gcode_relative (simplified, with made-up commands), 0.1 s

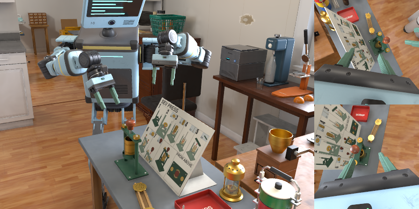R 655 65 316, 37 42 -83, 76 -65 0, 70. L 564 291 387, 51 -10 -85, -20 -98 -1, 70. Base. Camera 1843 210 765, -93 4 -35, 4 100 2

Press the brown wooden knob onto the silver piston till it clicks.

M2
